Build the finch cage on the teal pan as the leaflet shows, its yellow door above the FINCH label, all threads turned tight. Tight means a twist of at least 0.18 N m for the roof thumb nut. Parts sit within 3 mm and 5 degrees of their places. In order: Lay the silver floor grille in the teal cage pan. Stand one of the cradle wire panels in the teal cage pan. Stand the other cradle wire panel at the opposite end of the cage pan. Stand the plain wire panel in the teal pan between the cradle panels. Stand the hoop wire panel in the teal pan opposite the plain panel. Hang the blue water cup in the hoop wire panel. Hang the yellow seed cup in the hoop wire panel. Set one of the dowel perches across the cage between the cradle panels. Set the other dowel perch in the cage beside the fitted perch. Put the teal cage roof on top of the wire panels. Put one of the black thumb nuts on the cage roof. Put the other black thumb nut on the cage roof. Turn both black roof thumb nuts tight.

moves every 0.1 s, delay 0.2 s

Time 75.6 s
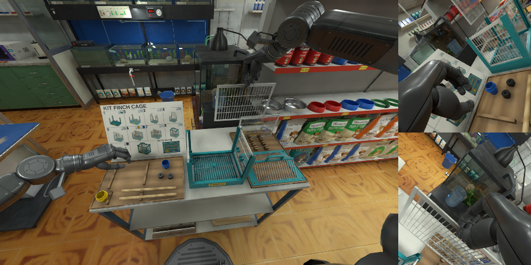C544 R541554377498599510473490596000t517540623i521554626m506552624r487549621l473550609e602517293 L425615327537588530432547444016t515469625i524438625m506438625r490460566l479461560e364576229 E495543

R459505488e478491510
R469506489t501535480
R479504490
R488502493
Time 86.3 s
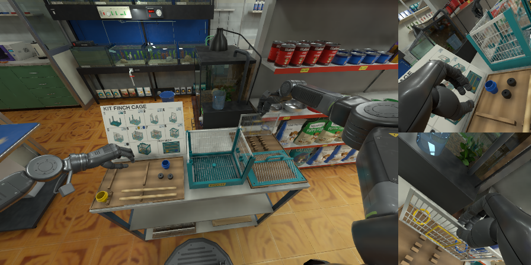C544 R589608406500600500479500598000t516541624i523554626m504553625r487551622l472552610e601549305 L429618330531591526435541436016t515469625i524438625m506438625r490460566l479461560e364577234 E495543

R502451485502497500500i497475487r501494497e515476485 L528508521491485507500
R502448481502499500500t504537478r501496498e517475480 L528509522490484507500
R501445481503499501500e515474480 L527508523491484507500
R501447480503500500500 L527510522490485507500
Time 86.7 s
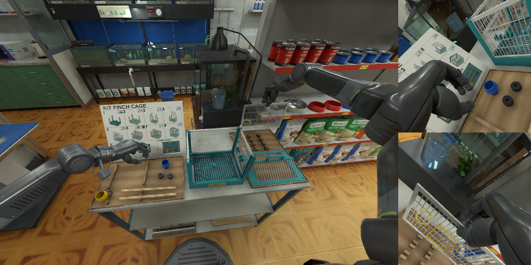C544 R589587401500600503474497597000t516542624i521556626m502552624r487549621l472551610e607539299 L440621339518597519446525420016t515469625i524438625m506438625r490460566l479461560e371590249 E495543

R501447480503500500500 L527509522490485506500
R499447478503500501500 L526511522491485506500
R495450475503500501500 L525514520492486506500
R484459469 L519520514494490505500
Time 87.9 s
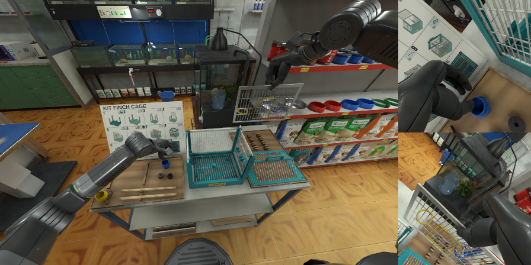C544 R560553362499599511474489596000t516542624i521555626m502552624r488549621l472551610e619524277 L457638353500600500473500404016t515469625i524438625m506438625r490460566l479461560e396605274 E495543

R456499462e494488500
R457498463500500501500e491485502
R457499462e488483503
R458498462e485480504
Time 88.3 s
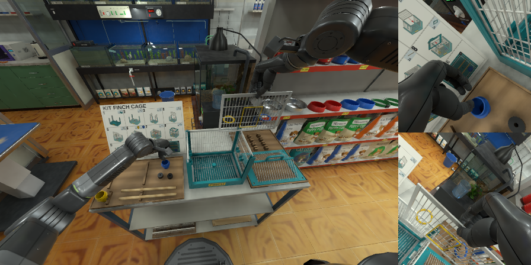C544 R544553349499599511474489596000t516542624i521555626m502552624r488549621l472551610e616519276 L457638353500600500473500404016t515469625i524438625m506438625r490460566l479461560e396605274 E495543

R459500463e481479506
R463502467t502537478i498473486e480480506
R468506472e481484507
R478509481e486490506
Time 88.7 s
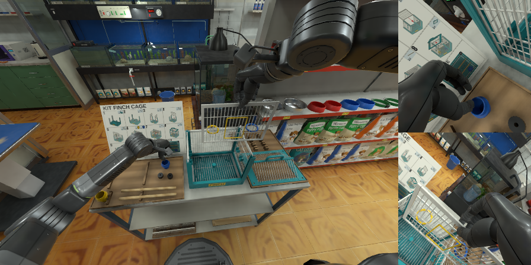C544 R527554334498599511474489596000t516542624i521555626m502552624r488549621l472551610e609510279 L457638353500600500473500404016t515469625i524438625m506438625r490460566l479461560e396605274 E495543

R487509489e491495505
R494506495e496498503
Re500500502
hold
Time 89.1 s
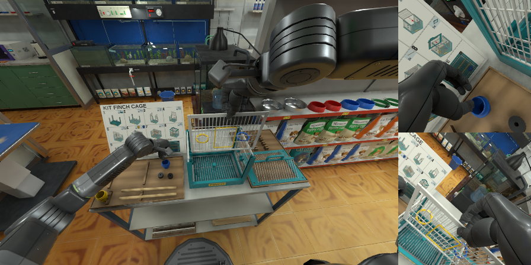C544 R520558329498599511474489596000t516542624i521555626m502552624r488549621l472551610e605507281 L457638353500600500473500404016t515469625i524438625m506438625r490460566l479461560e396605274 E495543

hold
hold
hold
Rt501536479
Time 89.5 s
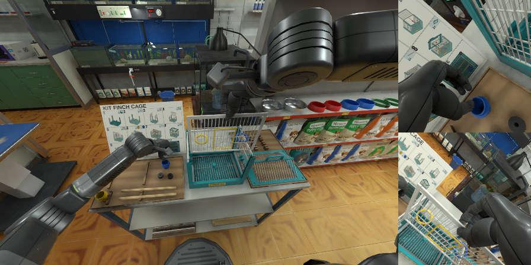C544 R520558329498599511473489596000t516542624i521555626m502552624r488549621l472551610e605507281 L457638353500600500473500404016t515469625i524438625m506438625r490460566l479461560e396605274 E495543

L499499499
hold
R500499498
hold
hold
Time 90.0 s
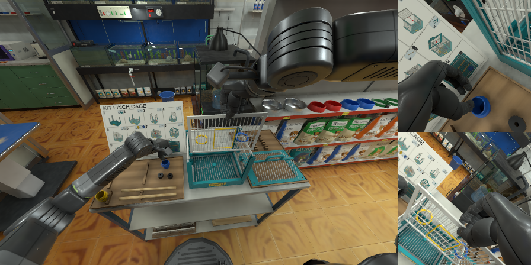C544 R520558329498599511474489596000t515542624i521555626m502552624r488549621l472551610e605507281 L457638353500600500473500404016t515469625i524438625m506438625r490460566l479461560e396605274 E495543

R501501493500498501500
R501503487500497502500
R501503485500497502500
R501502486500498501500
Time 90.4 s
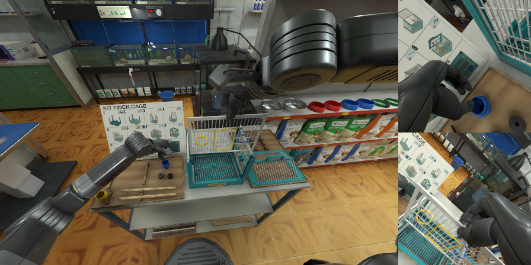C544 R520559326497599511471489595000t515542624i521555626m502552624r488549621l472551610e607508280 L457638353500600500473500404016t515469625i524438625m506438625r490460566l479461560e396605274 E495543

R500501491
hold
hold
hold
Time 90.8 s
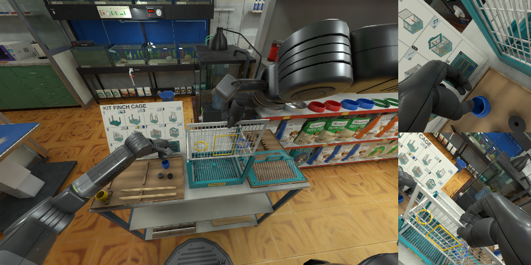C544 R520560323495599511470489595000t515542624i521555626m502552624r488549621l472551610e608509279 L457638353500600500473500404016t515469625i524438625m506438625r490460566l479461560e396605274 E495543

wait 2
R500503499499500500500
R500507499t500536479i498472485m503489494r500497499
R500509500e500501501
R500508500
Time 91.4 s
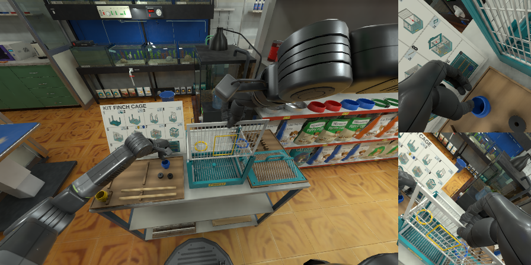C544 R520561323495599509470490595000t515542624i521555626m503552624r488550621l472551610e608510280 L457638353500600500473500404016t515469625i524438625m506438625r490460566l479461560e396605274 E495543

Rm499491496
L500498499
hold
Rm501490494r501495498
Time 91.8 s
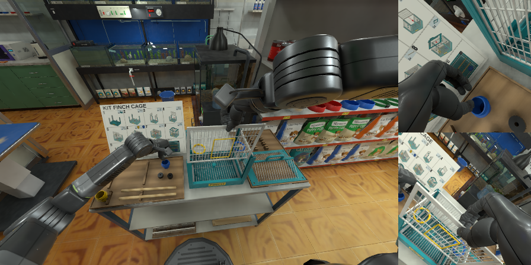C544 R520563323495599509470490595000t515542624i521555626m505553625r487550622l472551610e608510280 L457638353500600500473500404016t515469625i524438625m506438625r490460566l479461560e396605274 E495543

hold
hold
R500496499
R500492499
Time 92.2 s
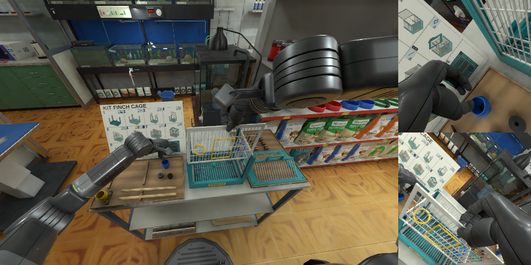C544 R520563323495599509470490595000t515541624i521555626m504553625r487550622l472551610e608510280 L457638353500600500473500404016t515469625i524438625m506438625r490460566l479461560e396605274 E495543

R500490499
R500490498
R500490498
R500491499
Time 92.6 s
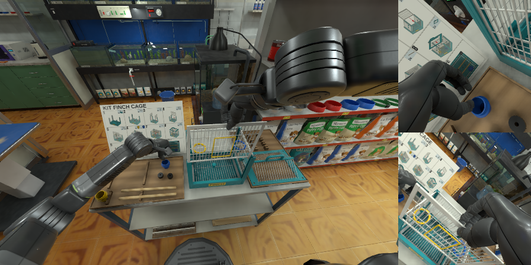C544 R520561323495599509470490595000t515541624i521555626m504553625r487550622l472551610e608509279 L457638353500600500473500404016t515469625i524438625m506438625r490460566l479461560e396605274 E495543

hold
R500497499
hold
hold
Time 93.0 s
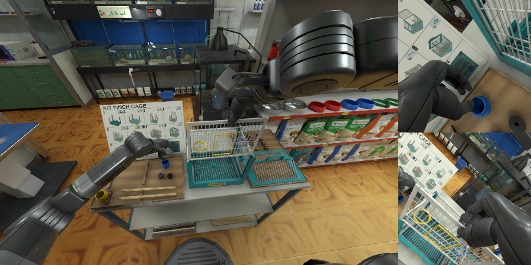C544 R520558323495599509470490595000t515541624i521555626m504553625r487550622l472551610e608508279 L457638353500600500473500404016t515469625i524438625m506438625r490460566l479461560e396605274 E495543

R500503499501502499500
R499507499502504498500
R499509499502504498500t500535480r501495497
R499507499
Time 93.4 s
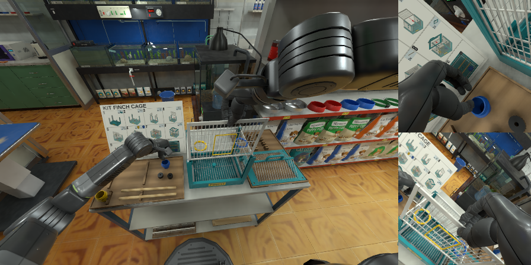C544 R520560323497599511472489595000t515541624i521555626m504553625r487550622l472551610e606508280 L457638353500600500473500404016t515469625i524438625m506438625r490460566l479461560e395605274 E495543

R500506499
R500506499
hold
hold
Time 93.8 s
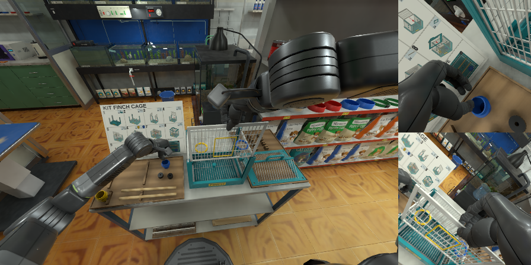C544 R520563323498599512474488596000t515541624i521555625m504553624r487550622l472551610e606508281 L457638353500600500473500404016t515469625i524438625m506438625r490460566l479461560e396605274 E495543

hold
R500508498e498499501
R500519498499500500500e498502505
R500528499497500500500e497507511
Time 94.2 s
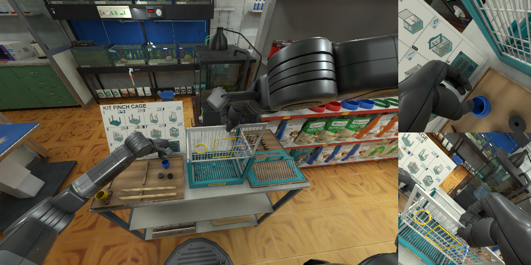C544 R520565323498599512474488596000t515541624i521555625m504553624r487550622l472551610e605508281 L457638353500600500473500404016t515469625i524438625m506438625r490460566l479461560e396605274 E495543

R500533500496500500500e496511515
R500537500495500500500e495513517
R500537500495500500500e495514517
R500537500495500500500e494515517
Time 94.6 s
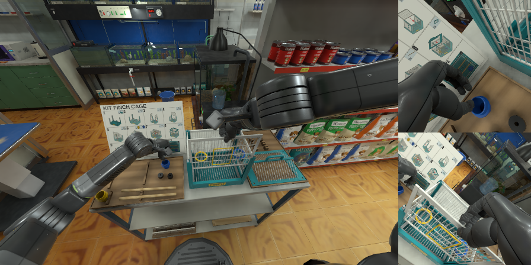C544 R520581323498600505474495596000t515541624i521555625m504552624r487550621l472551610e604512287 L457638353500600500473500404016t515469625i524438625m506438625r490460566l479461560e396605274 E495543

R500536499496500499500e494515517
R500534499e494517517
R500531499499500500500e495516515
R500524498e496513511
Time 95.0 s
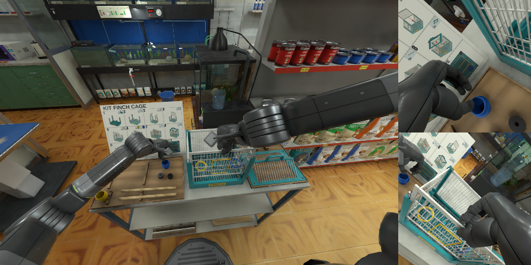C544 R520596323499600500474500597000t515541624i521555625m504552624r487550621l472551610e601519294 L457638353500600500473500404016t515469625i524438625m506438625r490460566l479461560e396605274 E495543

R500517498m500491496e497510508 L500500499
R500512498e498508506 L500506499
R500509499e498507505 L500513499
R500505499e499502502 L501516499
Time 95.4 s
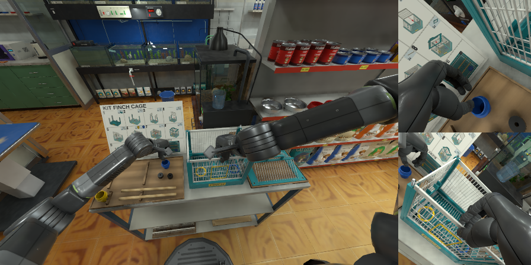C544 R520603323499600500474500597000t515541624i521555625m503552625r487550621l472551610e600523298 L457639353500600500473500404016t515469625i524438625m506438625r490460566l479461560e396606274 E495543

L500514499
L500508498
hold
hold
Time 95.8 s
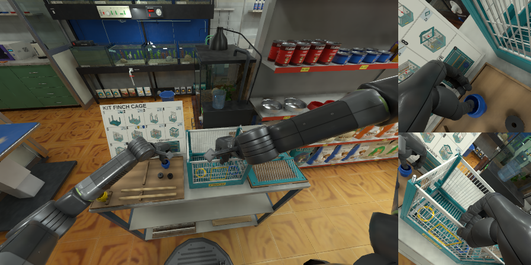C544 R520605323499600500474500597000t515541624i521554625m503552625r487550621l472551610e600524299 L457645352500600500473500404016t515469625i524438625m506438625r490460566l479461560e396607272 E495543

Rt500528486i498479489m501493496r501496499 Lt500496500i500502500m500503500
Rt499510497i499492497m501497499r500499500 Lt500494500i500504500m500505500
Rt500499500i500501500m500501500r500501500l500501500 Li500504500m500505500
Ri499502500m500502500r500502500l500502500 Lt500495500i500504500m500506500
Rt500499499i500502500m499502500r500503500l500503500 Lt500495500i500504500m500506500
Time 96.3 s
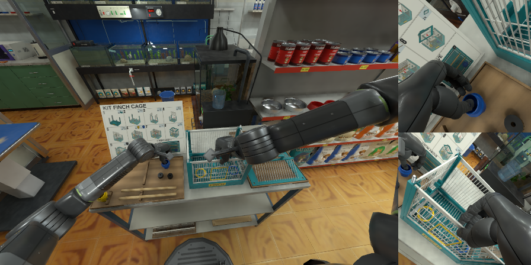C544 R520605323499600500474500597000t515539624i521554625m503552625r487549622l472551610e600524299 L457645352500600500473500404009t515465625i524441625m506441626r490460566l479461560e396607272 E495543

Rt500499500i500502500m500503500r500503500l500503500 Lt500495500i500505500m500506500
Rt500495500i500505500m500506500r500507500l500505500 Lt500495500i500505500
Rt500494500i500505500m501506500r500508500l500507500 Lt500499499i500505500m500501499
Rt500496500i500503500r500508500 Lt500493498i499501499m500503498l500500499
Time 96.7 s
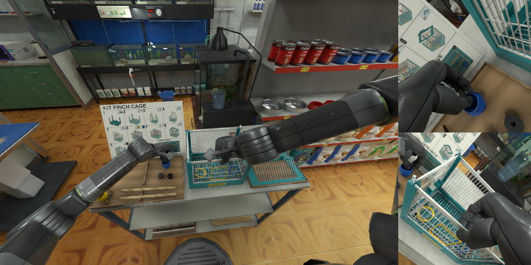C544 R520605323499600500474500597004t515537624i521558626m503555625r487553622l472554609e600524299 L457645353500600500473500404000t515461625i524445626m507447626r490460566l479461560e396607272 E495543

Rt500498500m501502501l500507500 Lt501490496i499501498m499505497r500500497l501500497
Rr501502500 Li499500499
Lt501491497i499503499r500500497
Lr500500497l500500498
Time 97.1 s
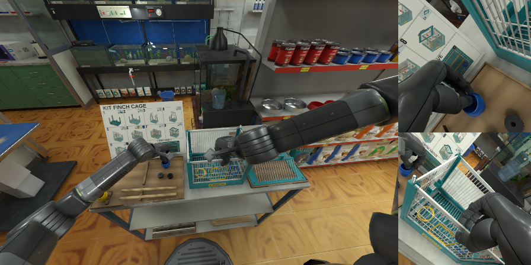C544 R520605323499600500474500597013t515533624i521562626m504561625r487562622l472563609e600524299 L457645352500600500473500404000t515459624i524445625m506447626r490460564l479461557e396607272 E495543

Ll500500498
hold
R500498499 L500497499r500499497l500499498
R500489499 L500489499
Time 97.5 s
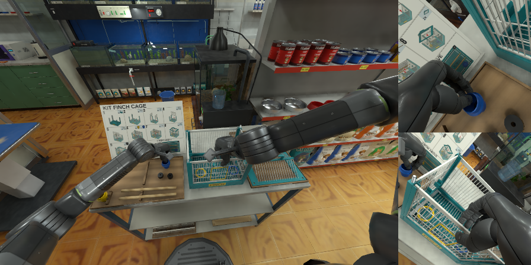C544 R520605323499600500474500597014t515533624i521561626m504561626r488562622l472564609e600524299 L457645352500600500473500404000t515459624i523446625m506448625r491460561l479461555e396607272 E495543

R501479500t500497500i500502500m500503500r500503500l500502500 L500479499
R506471503501500500500t500492500i500508500m500508500r500508500l500508500 L501468498500499500500t500492498r499499499l500499499
R513468507502501500500t500487500i500513500m500514500r500511500l500511500 L502461497499499500500
R527476512503502501500t500483500i500517500m500516500r500512500l500513500 L504454495499498500500
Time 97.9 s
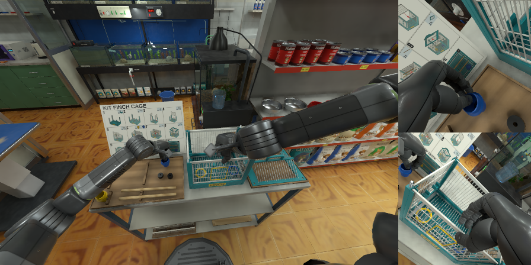C544 R522596324499600501474499597023t515528624i521566626m504566626r488567622l472569610e602520295 L457635352500600500474500403000t515459625i523446625m506448625r490459558l478459553e396605274 E495543

R541487515505503501500t500484500i500516500m500516500r500513500l501514500 L506450492498498500500
R550496516506503501500r500512500 L508447490498497500500e503479521
R553500515506503501500e545543460 L509445489498497501500
R554502513506504501500l500503499e541550457 L508445489497497501500
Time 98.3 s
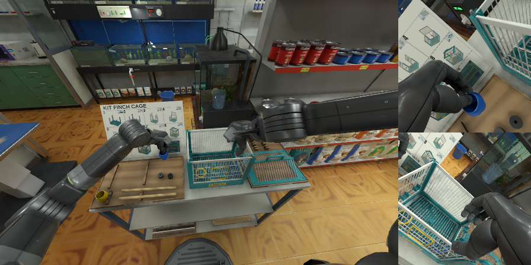C544 R539591331497600508478492597058t515511624i521584626m504584626r488582622l473585610e617526281 L460614349500600498478498403000t515459625i523446625m506448625r490458558l478459553e396599281 E495543

R555502510506504500500t500499500 L508447489497496500500
R554501510507504500500 L510447489497496500500e511469526
R552502510507504501500 L514450489497496500500e508456527
R552502511508504501500 L526460491497496501500e510450527
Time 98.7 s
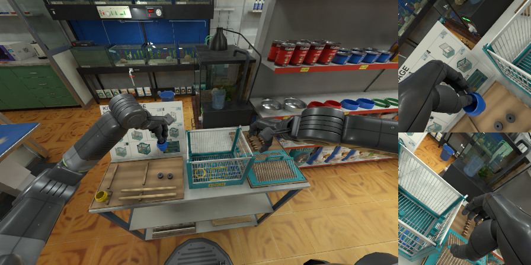C544 R559592336497599516483484597060t515509624i521584626m504584626r488584622l473587609e632546261 L463595345500600494482494402000t515459625i523446625m506448625r490458558l478459553e400588292 E495543

R552502513509503501500 L540473493496495501500e522451528
R552503514510502501500 L549487495496494500500e528456525
R553505515511502501500 L553496497496494500500e533460522
R551507514512502501500e499518467 L553501497496494500500e537462519
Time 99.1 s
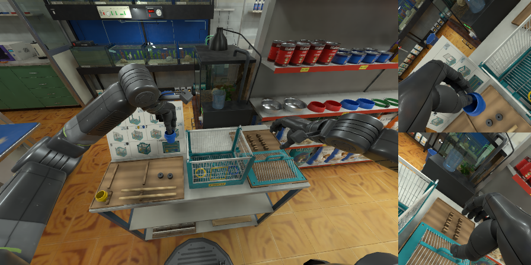C544 R585594343496595530488469594060t515509624i521584626m504584626r488584622l473587609e635560243 L481583342499599489491489401000t515459625i523446625m506448625r490458558l478459553e408567303 E495543

R547509513513501501500 L553501497497494500500e542462516
R535515509510501501500 L552500497497495500500e545462512
R522521505506501501500 L552501497496495500500e550470509
R509520503504500500500e500494497 L552499498497494500500e553481505
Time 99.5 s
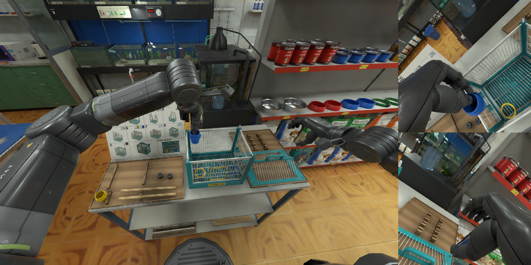C544 R602599348495589545491455589060t515509624i521584626m504584626r488584622l472587609e634567232 L504583340499599483499483401000t515459625i523446625m506448625r490458558l478459553e425551310 E495543

R502518501e501493500 L553502498497494500500e556485502
R499510500 L553502497497495500500e557478497
L551502497497495500500e554472491
L540507497498496499500e543479490
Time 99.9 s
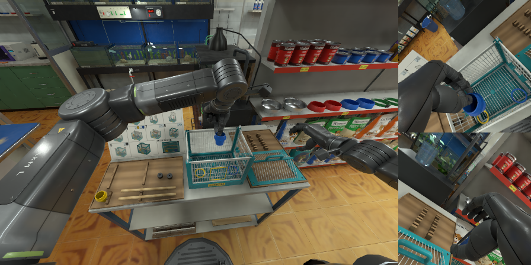C544 R604606349495588547490453588060t515509624i521584626m504584626r488584622l472587609e634565231 L527585339500597478507478403000t515459625i523446625m506448625r490458558l478459553e447543310 E495543

L526513498499497499500
R497498499 L512516499
L503515499
L499509500
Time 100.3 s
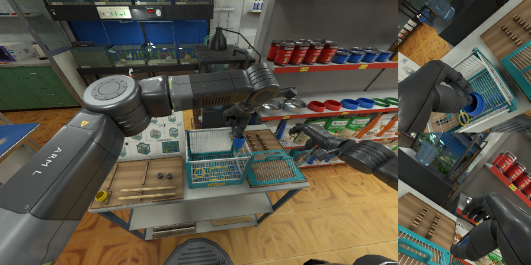C544 R604605349495588547490453588060t515509624i521584626m504584626r488584622l472587609e634565232 L537589339501597476511476404000t515459625i523446625m506448625r490458558l478459553e460539308 E495543

L499503499500500500500
hold
hold
hold
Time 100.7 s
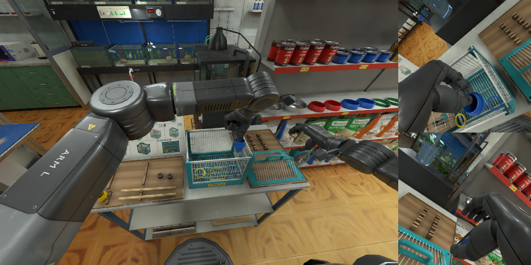C544 R604605349495588547490453588060t515509624i521584626m504584626r488584622l472587609e634565231 L537592339501597476511476404000t515459625i523446625m506448625r490458558l478459553e461540308 E495543

hold
R497499500 L497499500
L497499500
hold
hold
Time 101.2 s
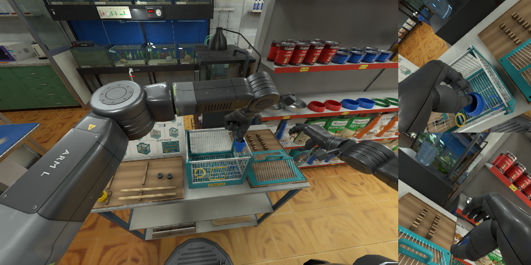C544 R604606349495588547490453588060t515509624i521584626m504584626r488584622l472587609e634565232 L537592339501597476511476404000t515459625i523446625m506448625r490458558l478459553e461540308 E495543

L499508498
L498517497
L498525497499499500500
L499530498t499492497m500504499r500499499l500500499
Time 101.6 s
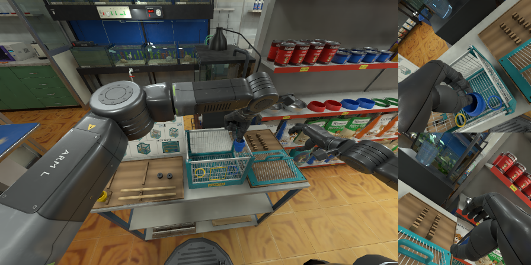C544 R604606349495588547490453588060t515509624i521584626m504584626r488584622l472587609e634565232 L537594338501597476511476404000t515459625i523446625m506448625r490458558l478459553e460542309 E495543

L499536498e502525502
L499539498e501531501
L499537499e501533500
L499530500e503530499
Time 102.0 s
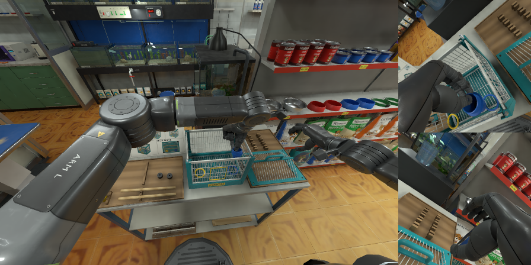C544 R604606349495588547490453588060t515509624i521584626m504584626r488584622l472587609e634565232 L537611338501597475512475404000t514459625i523446625m506447626r490458557l478459552e460553310 E495543

L499525499e501524498
L499520498e503519498
L499515497e503516498
L499513497e502517497
